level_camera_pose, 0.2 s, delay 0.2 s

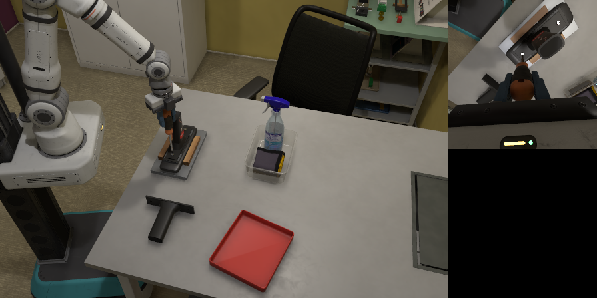R -204 969 1070, 1 100 0, 79 -1 62, 32. Base. Camera 1199, -1 72 69, 100 1 0
R449742518501600500579499562032 B500500500

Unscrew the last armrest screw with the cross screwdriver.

R448742518501600500598499478022
